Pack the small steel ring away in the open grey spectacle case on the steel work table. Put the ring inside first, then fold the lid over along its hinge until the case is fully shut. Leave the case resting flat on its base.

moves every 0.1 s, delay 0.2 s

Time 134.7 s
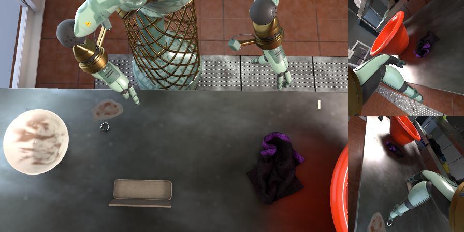C578 R471680308500600500570500429061t513489603i513589604m505537562e492620354 L565689323500600500429500571081t513510603i518411604m503411605e562637394

hold
hold
R495509498500499499500t500501500i500499500e497503485
R490518494501498499500t500508502i500493502m501500499e492506472
R483527489502497499500t500503501i500498501m501500500e482507465
R479534486502496498500t500508502i500492502
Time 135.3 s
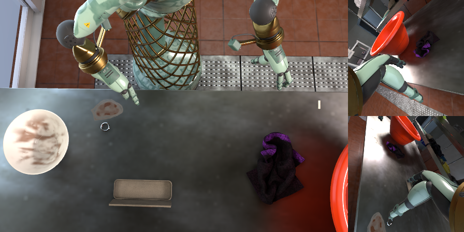C578 R469684307501600501572500430058t513491604i513587604m505537562e490620349 L565689323500600500429500571081t513510603i518411604m503411605e562637394

R477538485502496498500t500514502i500485502m500500498
R477538485502496498500t500504499i500495498m499500500
R477537486502496498500t500500496i500500495
R477537486502496498500t500498494i500503493m500500501
R478538485502496498500t500501493i500500494
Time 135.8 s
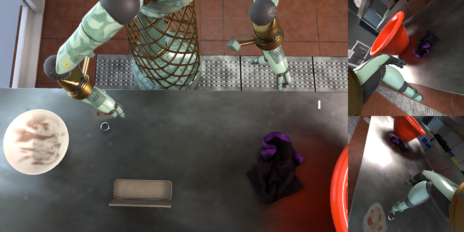C578 R457704298506600507577500436043t513501605i513576604m505537562e472628329 L565689323500600500429500571081t513510603i518411604m503411605e562637395

R479536485502497499500t500505500i500495500
R483527489501498499500t500500499i500498497
R489517494500498499500t500505494i500494492
R495509498500499500500t500510493i500494496
R498503500t500513498i500490499m500500498
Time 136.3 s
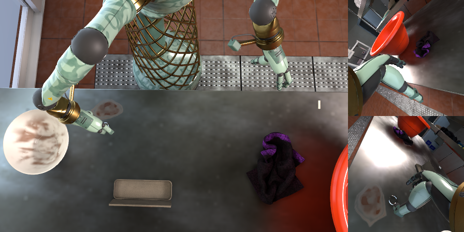C578 R447720291509599511581500441038t513504599i513572597m505537562e457643319 L565689323500600500429500571081t513510603i518411604m503411605e562637395

Rt500500496i500497497m500500501
R500500501t500497496i500501496m500500501
Rt500496495i500503496
R499500501t500501497i500501499
Rt500505500i501493499m500500499
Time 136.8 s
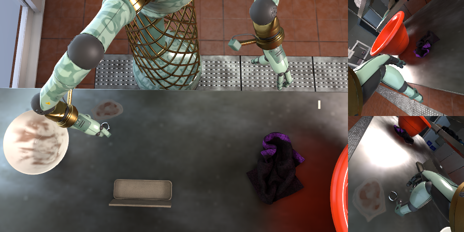C578 R446721291508599511581500441030t513510592i513567592m505537563e457644319 L565689323500600500429500571081t513510603i518411604m503411605e562637395

Rt500511499i501487496m500500497
Rt500501500i500501500m499500500
Rm500500501
hold
hold
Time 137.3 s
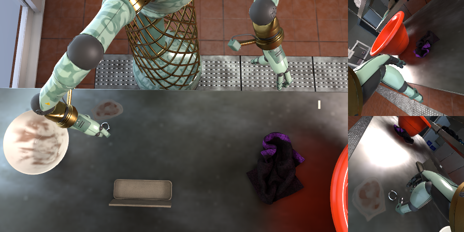C578 R446721291508599511581500441021t513516591i514561590m505537561e457644319 L565689323500600500429500571081t513510603i518411604m503411605e562637395

hold
R501500503
hold
R500499502
hold
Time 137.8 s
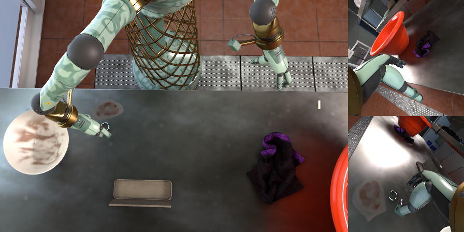C578 R446721291508599511581500441027t513512591i514567591m505537562e457643319 L565689323500600500429500571081t513510603i518411604m503411605e562637395

hold
R503507504
R505515506
R506520507
R506521507
R504518505
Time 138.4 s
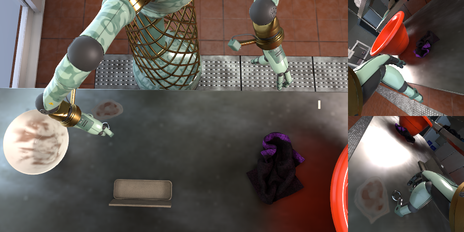C578 R448727293508599511581500441027t513512591i514567591m505537562e456646318 L565689323500600500429500571081t513510603i518411604m503411605e562637395

R501513503
R500509502e492506500
R500507502e494505500
hold
hold
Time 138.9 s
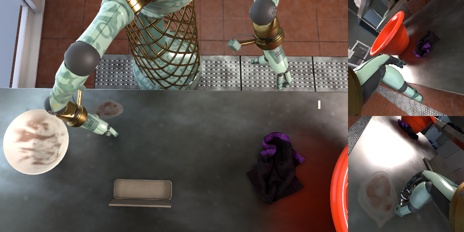C578 R449734294508599511581500441026t513513590i514567591m505537562e453649317 L565689323500600500429500571081t513510603i518411604m503411605e562637395

Ri499500500
hold
Rt501504500i500496500
Ri501495500
hold
R501503501i500495500
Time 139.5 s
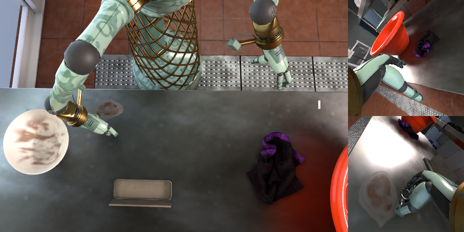C578 R449734294508599511581500441025t513513590i513565591m505537562e453649317 L565689323500600500429500571081t513510603i518411604m503411605e562637394

Ri500496500
Rt500503501i500496501
Rt500503501i500496501
Rt500503501i500496501
Rt500504501i500496501
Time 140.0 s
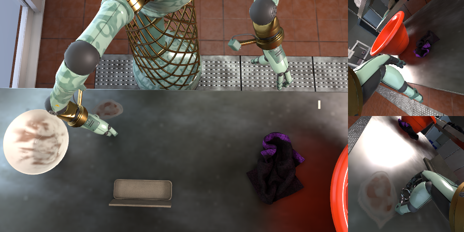C578 R449734293508599511581500441018t514517590i514558591m505537562e453649317 L566689323500600500429500571081t513510603i518411604m503411605e562637394

Rt501504501i501496501
Rt501504501i501496501
Rt500501500i500499500
Rt500502499i500498498m500500498
Ri500497498m500500497
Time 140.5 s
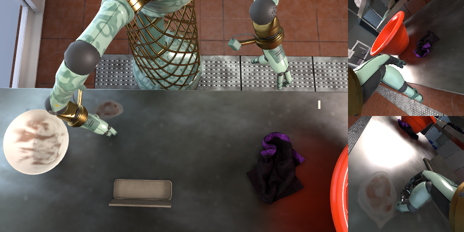C578 R449734294508599511581500441013t514520590i515554591m505537562e453649317 L565689323500600500429500571081t513510603i518411604m503411605e562637394

Rt500503500i500496499
Rm500500497
Rm500500497
hold
Rm500500497
R500502501
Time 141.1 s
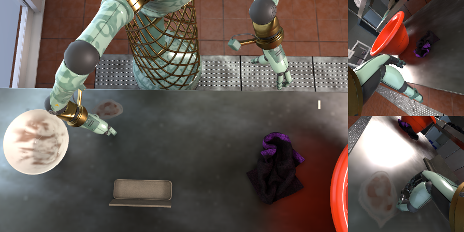C578 R449734294508599511581500441012t514522590i515555591m505537557e453649317 L565689323500600500429500571081t513510603i518411604m503411605e562637394

R500498502
R500492502
R501484501498499501500
R504478499497497501500
R509477492494494502500i501495498m500501499
R514479483490491504500
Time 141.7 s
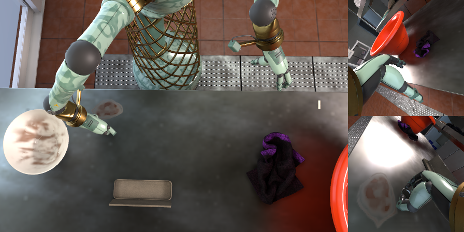C578 R449730293507599510581500442012t514522591i514555592m505537555e456645318 L565689322500600501429500571081t513510603i518411604m503411605e562637395

R519485475489489504500
R521491471489489504500
R523496468488489504500
R524498466488489505500e507506495
R525499466488489505500e507510493
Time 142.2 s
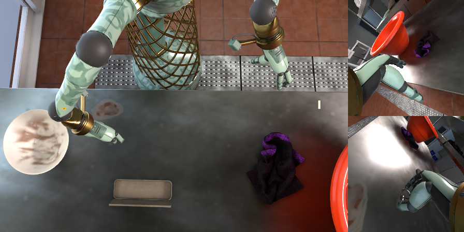C578 R459721278499600490591497460012t514522591i515555592m505538554e464642318 L565689323500600500429500571081t513510603i518411604m503411605e562637395

R525499466487490504500
R525500466487490504500
R524501466488490504500
R523502467490491503500
R522504469492493503500
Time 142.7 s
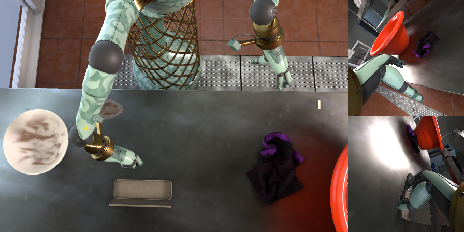C578 R472721260495595471597498477012t514522591i515555592m505538554e469648314 L565689323500600500429500571081t513510603i518411604m503411605e562637395

R517505475494495502500
R512504483496497501500
R506502492t499502498m500500499
hold
hold
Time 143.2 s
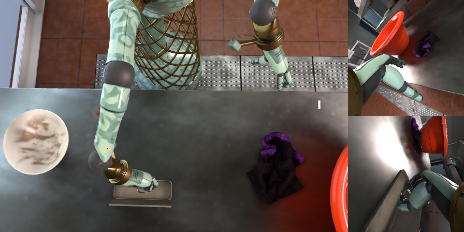C578 R481724245494592461599501488012t514522591i515555592m505538554e472660311 L565689323500600500429500571081t513510603i518411604m503411605e562636395

hold
R501500503499500500500
hold
R500503503
R499509503
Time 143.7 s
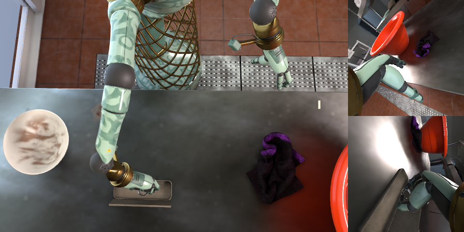C578 R481724244495591460599500488012t514522591i515555592m505538553e472660311 L565689323500600500429500571081t513510603i518411604m503411605e562636395

R498512503
R499513503
R500511503
R500508503
R500505504t500501499i500498499
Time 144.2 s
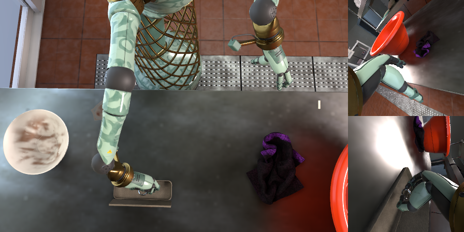C578 R481730244495591460599500488012t514522591i515555592m505538553e471665310 L565689323500600500429500571081t513510603i518411604m503411605e562636395

Rt500500501i500499500
Rt500498500i500501500
Rt500497500i500503500
Rt500495500i500504500
Rt499494500i499508500m500499503
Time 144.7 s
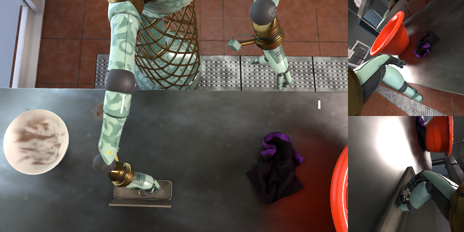C578 R481732244495591460599500488014t514520591i515556592m505538553e471666310 L565689323500600500429500571081t513510603i518411604m503411605e562636395

Rt499496500m500499505
Rm500499506
Rm500500505
Rm500500504
hold
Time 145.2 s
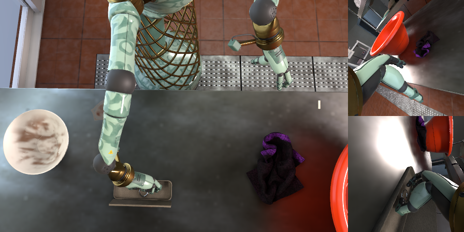C578 R481732244495591460599500488023t513515591i514564592m505536559e471666310 L565689323500600500429500571081t513510603i518411604m503411605e562636395

R500499503
Rt501500500m500500501
hold
hold
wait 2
R501498505
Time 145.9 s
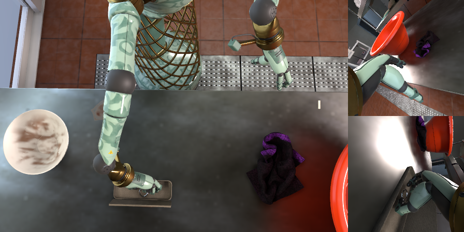C578 R481732244495591460599500488023t514515591i514564592m505536562e471666310 L565689323500600500429500571081t513510603i518411604m503411605e562636395

hold
hold
hold
R499489504500503500500t499498500i499502500
R497480504500507500500t499497500i499504500
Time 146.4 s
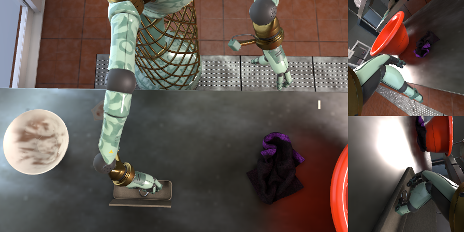C578 R481731245494591460599500487023t514515591i514564592m505536562e471665310 L565689323500600500429500571081t513510603i518411604m503411605e562636395

R495476503500511500500t499495500i499505500
R493475501500515500500t499497500
R491475500500517500500t500495502i500505502
R491475500500517500500t500497502i500503502
R492477500500517500500t500495504i500505505
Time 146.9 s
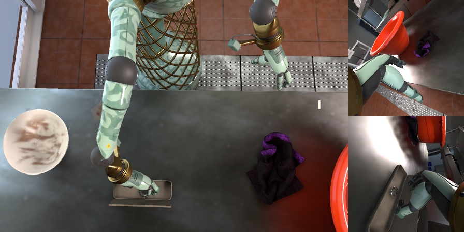C578 R478720244486591462594500466031t512510591i513570592m505536562e474653313 L565689323500600500429500571081t513510603i518411604m503411605e562636395

R494479498499518500500t500496504e508488506
R496484495499518500500t500496505i500504505
R498489492500517500500
R501497489500517501500t500498502
R503503489500516501500t500499501
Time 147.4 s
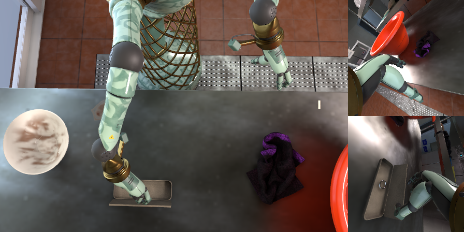C578 R474710241474591469576500435041t512503598i513576599m505536562e479646316 L565689323500600500429500571081t513510603i518411604m503411605e562637395

R504509495499513500500
R503512502499509500500
R501510510500505500500
R500506515
R500504517
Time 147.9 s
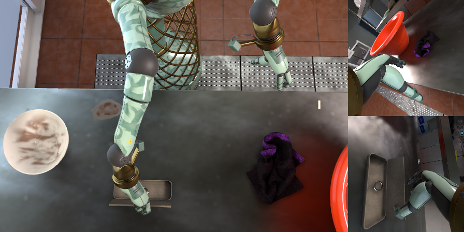C578 R476714239468591475563501422042t513502598i513576600m505536562e485651315 L565689323500600500429500571081t513510603i518411604m503411605e562636395

R500503517
R500504518
R500506520500500500500
R500509520
R500511519
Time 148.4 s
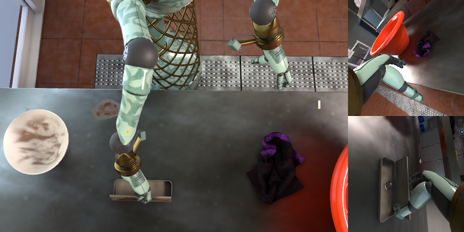C578 R476717247468591474563500422042t513502598i512577600m505536562e485644318 L565689323500600500429500571081t513510603i518411604m503411605e562637395

R500514517
R500515514
R500515510
R500513507
R500511506i500501499
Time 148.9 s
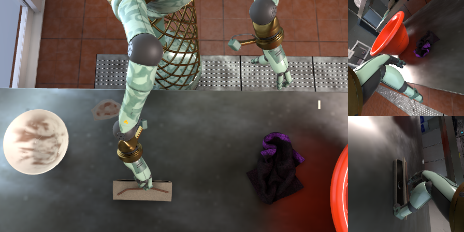C578 R476723254468591474563500422041t513502598i513576599m505536562e488645319 L565689323500600500429500571081t513510603i518411604m503411605e562637394

R500508505
R500504503
hold
Ri502500501
hold
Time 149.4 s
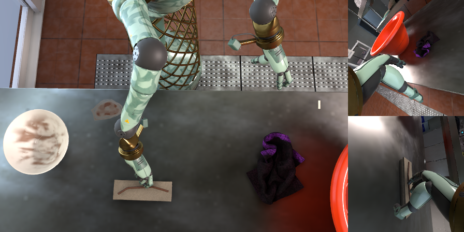C578 R476726256468591474563499422042t513502598i511576598m505536562e490648318 L565689323500600500429500571081t513510603i518411604m503411605e562637394

R500501502
R500492502i503500502
R500481504
R500468511i500500501
R499460519i499500499
R499458524
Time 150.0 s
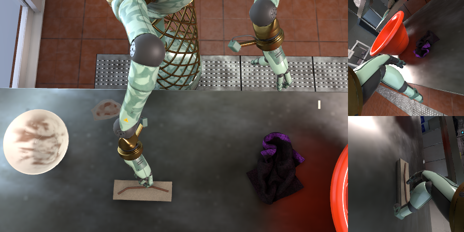C578 R476717258468591474563500422042t513502598i514577600m505537562e488640322 L565689322500600501429500571081t513510603i518411604m503411605e562637395

R499460526
R499468522
R499478515
R499489508
hold
